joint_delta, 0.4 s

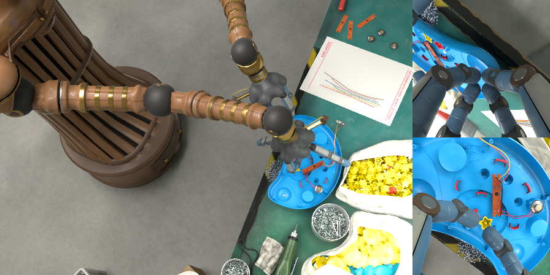R joints -27 73 36 51 -33 -99 87, 951 -37 832, 27 7 -96, 3 -100 -7, 13, tips 0 -16 163, 143 0 160, 0 16 163, -146 0 158. L joints 36 72 -75 99 52 -76 46, 855 71 820, 56 -25 -79, -79 13 -60, 10, tips 0 15 179, 15 0 179, 0 -15 179, -15 0 179. Torso joints 90. Camera 1021 -472 2180, -26 26 -93, 91 39 -15

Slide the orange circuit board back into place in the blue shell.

R530524532483544505472501t500499500i503500497m500499500r500500500 L500500500500500500500499t500500500i500500500m500500500r499500500
